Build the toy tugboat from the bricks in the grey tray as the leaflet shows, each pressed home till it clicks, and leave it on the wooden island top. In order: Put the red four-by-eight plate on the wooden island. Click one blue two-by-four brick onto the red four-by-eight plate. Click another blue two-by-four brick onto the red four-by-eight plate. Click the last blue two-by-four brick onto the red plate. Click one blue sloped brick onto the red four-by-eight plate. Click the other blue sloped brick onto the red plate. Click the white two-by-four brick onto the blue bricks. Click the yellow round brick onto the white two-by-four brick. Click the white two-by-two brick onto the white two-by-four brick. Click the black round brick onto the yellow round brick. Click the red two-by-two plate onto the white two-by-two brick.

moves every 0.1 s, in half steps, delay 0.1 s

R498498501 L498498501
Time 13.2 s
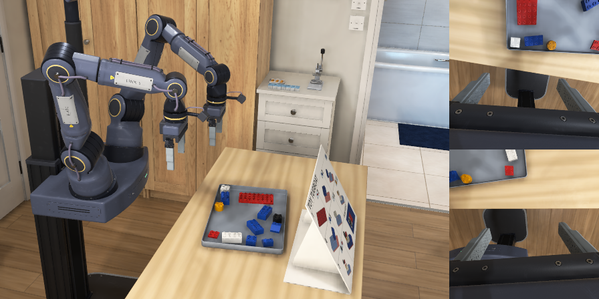C525 R469671609500600500482500402110e393596602 L498684681500600500482500402110e445598733

B500502506
B500505521
B501510539
B501514552
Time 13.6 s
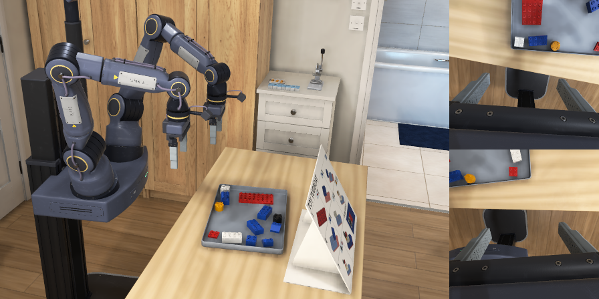C525 R472671613500600500486500401110e395596603 L498683687500600500486500401110e444598735

B501515555
B500513548
B500508534
hold
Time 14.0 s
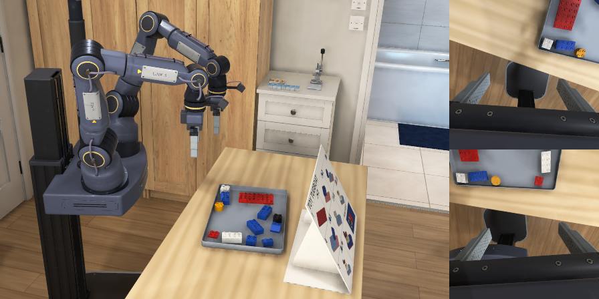C525 R483671633500600500501500400110e408596611 L498684710500600500501500400110e437598749

hold
hold
hold
hold
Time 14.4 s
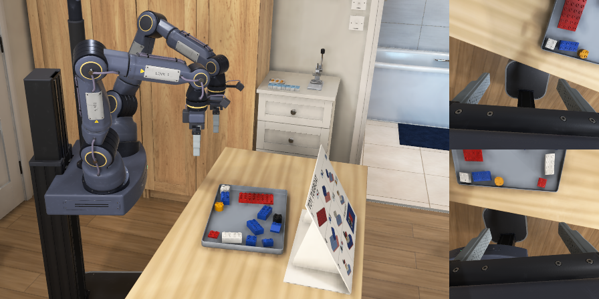C525 R484671634500600500502500400110e410596612 L498683711500600500502500400110e436598751

R515510514500500500466 L490498520
R534522529500502500500 L481498540
R553536546 L475500560
R564544555500502500500 L469500573
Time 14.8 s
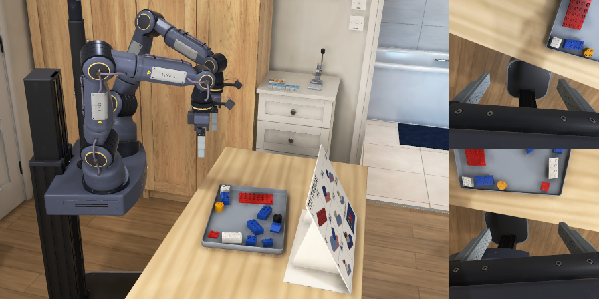C525 R489674638499600500501500400110e415596612 L495683716500600500502500400110e433597753

R569550558499504498500 L466500578
R571552559 L466498578
R568552556501504497500 L467498575
R571556557 L466498578
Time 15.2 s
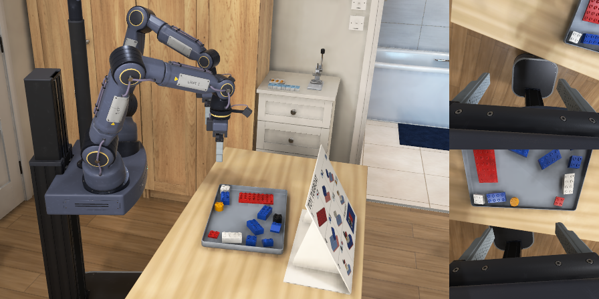C525 R504685650499600500499500400093e435600616 L489684732500600500502500400110e424596761

R568558554499504498500 L465500576
R568562556 L467500574
R563564551501502497500 L473498559
R563568551501504497500 L480498544
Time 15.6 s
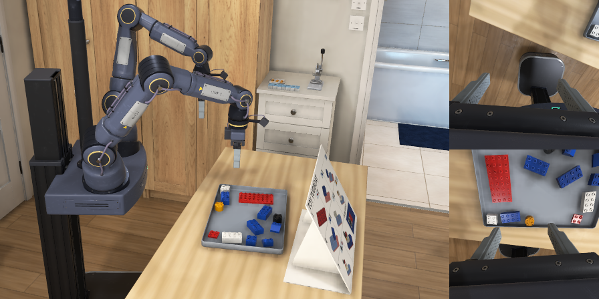C525 R518698661499600499497499400076e454609623 L482684748500600500502500400110e414595767

R559572546 L488498523
R556578545500504500500
R549582537
R541582531501502497500
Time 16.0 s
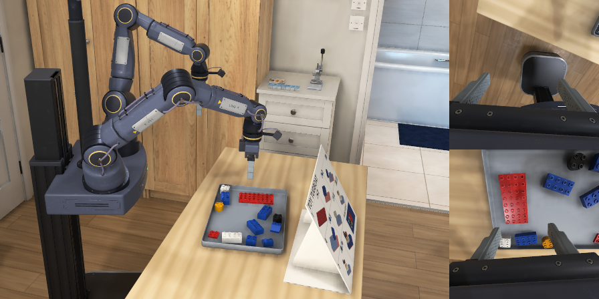C525 R531714671499600500494500400076e469621633 L481684752500600500502500400110e410595769

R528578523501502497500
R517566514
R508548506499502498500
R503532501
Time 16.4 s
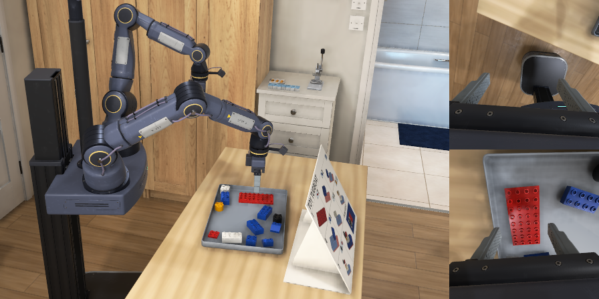C525 R537730676499600500493500400076e477633639 L481684752500600500502500400110e410595769

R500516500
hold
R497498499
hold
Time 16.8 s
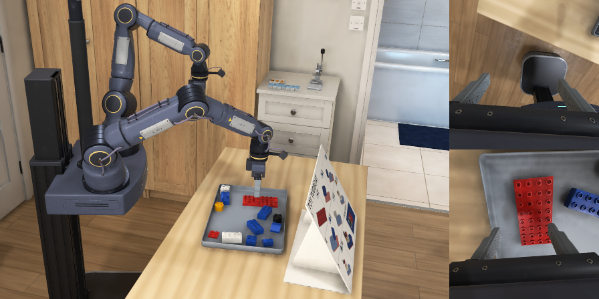C525 R537733676500600500492500400076e479635641 L481684752500600500502500400110e410595769

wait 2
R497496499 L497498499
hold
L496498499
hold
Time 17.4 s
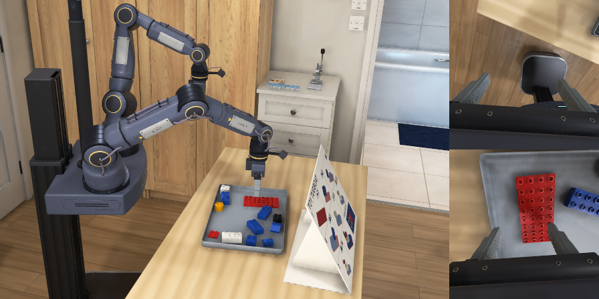C525 R537733676500600500492500400076e479635640 L481683752500600500502500400110e410595769

L497498499
hold
R503496491502500499497
R512494477
R517494469
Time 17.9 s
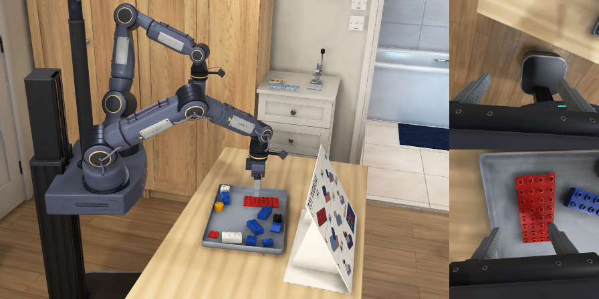C525 R537733675500600500492500400076e479635640 L481683752500600500502500400110e410595769

R516502470e507516483
R510506480e506514487
Re505510494
R499498498
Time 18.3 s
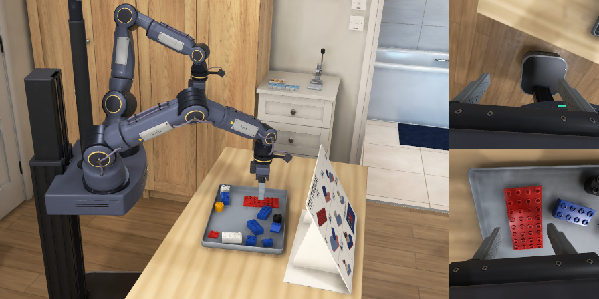C525 R541733670500600500492500400073e479637636 L481683752500600500502500400110e410595769

hold
hold
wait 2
R498508501
R498518501
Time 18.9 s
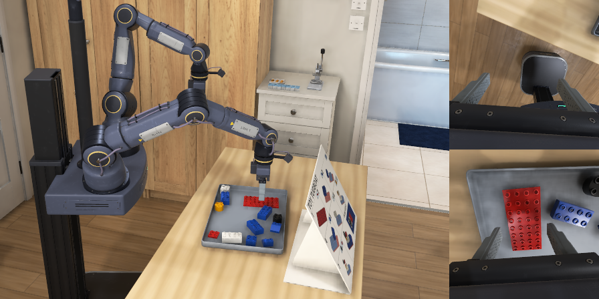C525 R541733669500600500492500400073e479637636 L481683752500600500502500400110e410595769

R497528499
R497534499
R497530499
R497520499
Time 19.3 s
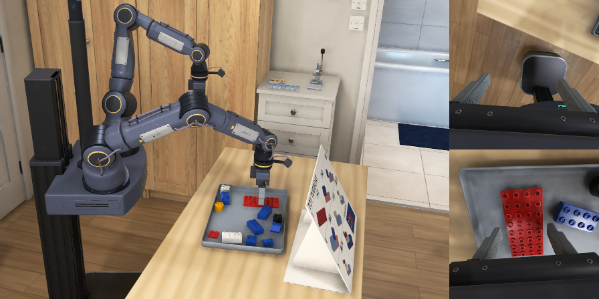C525 R541739670500600500492500400073e481640637 L481683752500600500502500400110e410595769

hold
hold
R500498500
R500498500498500501460
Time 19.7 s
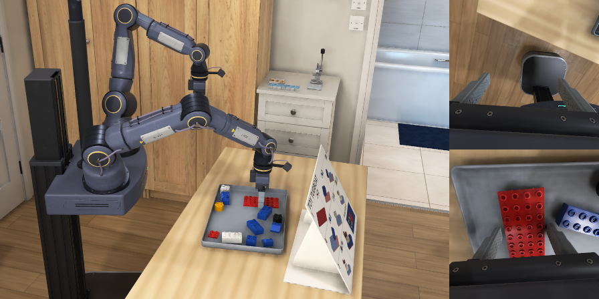C525 R541741670500600500492500400073e482641637 L481683752500600500502500400110e410595769

R498498501498500501460
R497498499500500500460
hold
R497498499500500500460
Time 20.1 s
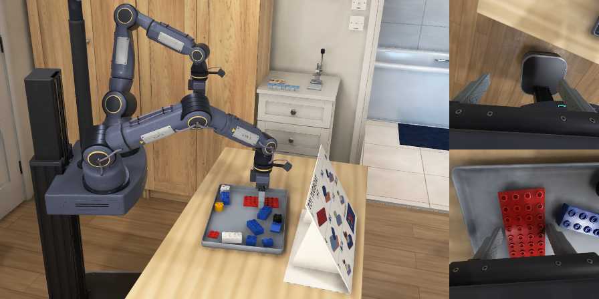C525 R541741670500600500492500400065e482642638 L481683752500600500502500400110e410595769

R498498501500500500490
R498488501500500500490
R497468499500500500490
R495450485
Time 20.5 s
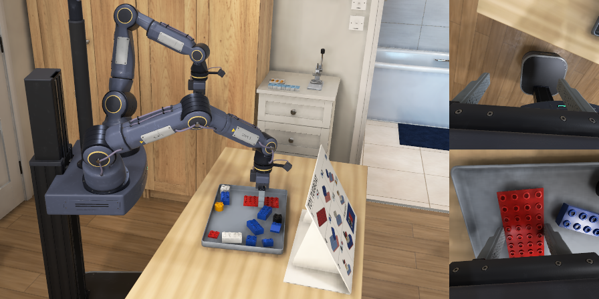C525 R541741670500600500492500400063e481641638 L481683752500600500502500400110e410595769

R487442458500502500500
R479452429
R473474408
R470490394500502500500
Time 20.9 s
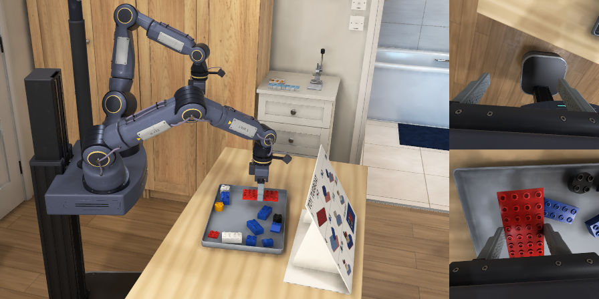C525 R539730662500600500491500400063e477633632 L480683752500600500502500400110e410595769

R469496390
R468498393500502500500e470484432
R467498391500502500500
R467498391500504500500
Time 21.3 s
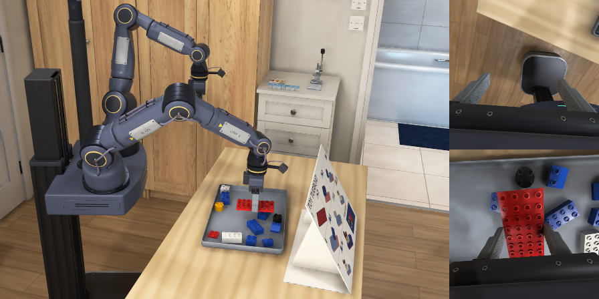C525 R532729640500600500490500400063e470628618 L481683752500600500502500400110e410595769

R470498392
R470498392
R470500394500502500500
R469500395
